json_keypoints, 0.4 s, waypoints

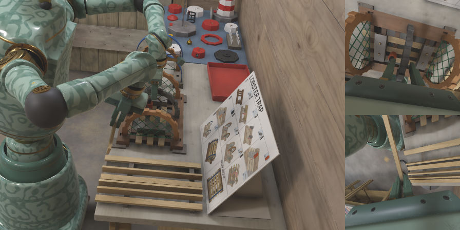R 379 -279 207, -31 0 -95, 95 0 -31, 7. L 479 15 125, 0 0 -100, 0 -100 0, 36. Base. Camera 506 -1212 956, 3 80 -60, 100 3 9
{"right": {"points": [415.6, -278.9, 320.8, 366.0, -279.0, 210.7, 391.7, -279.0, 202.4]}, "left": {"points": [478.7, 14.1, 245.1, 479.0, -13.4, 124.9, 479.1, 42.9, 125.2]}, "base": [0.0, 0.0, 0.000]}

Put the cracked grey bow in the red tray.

{"right": {"points": [415.4, -279.1, 320.8, 369.2, -279.1, 209.6, 388.3, -279.1, 203.5]}, "left": {"points": [478.6, 13.4, 245.5, 479.0, 3.8, 125.4, 479.0, 24.0, 125.5]}}
